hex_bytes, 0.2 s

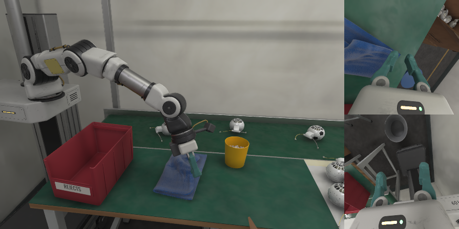R -678 309 569, 0 100 0, -97 0 24, 72. L 65 409 544, 33 91 -27, 9 -32 -94, 15. Camera 490, 0 40 92, 100 0 0

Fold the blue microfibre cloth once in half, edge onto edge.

80080080080080080000085A7097AA7B77D29DBCA8
